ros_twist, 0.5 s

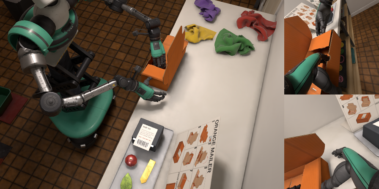R 619 -71 868, 29 78 -56, 84 -48 -24, 96, tips 16 -9 123, 21 106 124, 4 107 126, -13 107 122, -28 104 102. L 547 123 820, 2 9 -100, -51 86 6, 96, tips 15 8 123, 21 -106 124, 4 -107 125, -13 -107 122, -28 -104 102. Base. Camera 819 -864 2073, -18 51 -84, 94 34 0

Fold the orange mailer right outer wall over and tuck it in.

right_twist: {linear: {x: -0.009, y: 0.008, z: 0.003}, angular: {x: 0.03, y: 0.01, z: 0.06}}
right_gripper: {position: 0.078}
right_thumb: {thumb_x: 0.002, thumb_y: 0.014, thumb_z: 0.001}
right_index: {index_x: -0.001, index_y: -0.029, index_z: 0.001}
right_middle: {middle_x: 0.000, middle_y: -0.027, middle_z: 0.001}
right_ring: {ring_x: 0.000, ring_y: -0.023, ring_z: 0.000}
right_little: {little_x: -0.001, little_y: -0.020, little_z: 0.010}
left_twist: {linear: {x: 0.000, y: 0.000, z: 0.000}, angular: {x: 0.00, y: 0.00, z: 0.00}}
left_gripper: {position: 0.096}
left_thumb: {thumb_x: 0.000, thumb_y: 0.000, thumb_z: 0.000}
left_index: {index_x: 0.000, index_y: 0.000, index_z: 0.000}
left_middle: {middle_x: 0.003, middle_y: 0.003, middle_z: 0.000}
left_ring: {ring_x: 0.000, ring_y: 0.000, ring_z: 0.000}
left_little: {little_x: 0.000, little_y: 0.000, little_z: 0.000}
cmd_vel: {linear: {x: 0.000, y: 0.000}, angular: {z: 0.000}}
